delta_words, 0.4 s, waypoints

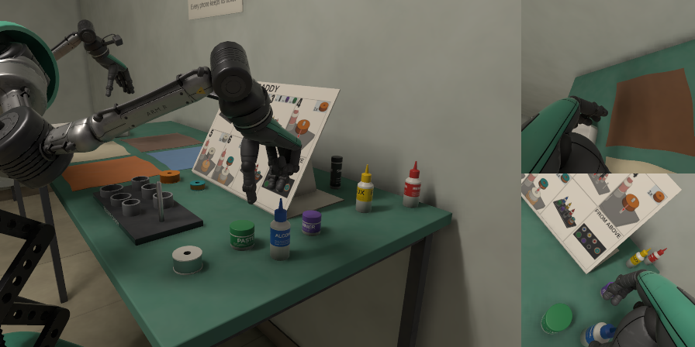R 7 215 585, -1 100 0, 57 0 82, 57, tips 15 12 124, 23 84 126, 6 84 125, -10 40 66, -21 39 59. L -497 127 1342, 0 100 0, -34 0 -94, 96, tips 15 12 123, 21 -106 124, 4 -106 125, -13 -107 122, -28 -104 102. Base. Camera 334, 0 30 95, 100 0 0

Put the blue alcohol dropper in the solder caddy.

R right 30 down 40 near 13 cw 3 open 4t500497500i500502500m500500500r500500501l500500500 L right 0
